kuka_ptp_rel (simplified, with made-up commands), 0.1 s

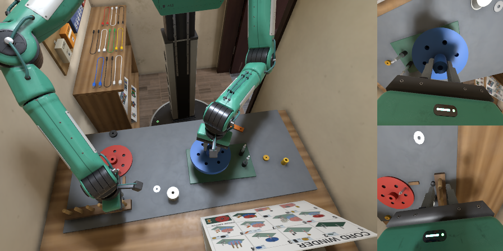R joints 74 39 -120 64 -84 49 -64, 642 -387 98, 0 0 -100, 100 0 0, 30. L joints 32 1 -48 80 24 -100 14, 551 -26 153, 0 -1 -100, -55 -83 1, 34. Torso joints 846. Base. Camera 878 -198 851, -54 14 -83, 24 97 0

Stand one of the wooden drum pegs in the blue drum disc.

R: PTP_REL {A1 -0.70, A2 -0.42, A3 0.14, A4 -0.87, A5 0.13, A6 -0.37, A7 -0.36}
L: PTP_REL {A1 -0.40, A2 -0.17, A3 -0.30, A4 -1.86, A5 -0.38, A6 1.99, A7 -0.45}
L: GRIP(19.3)
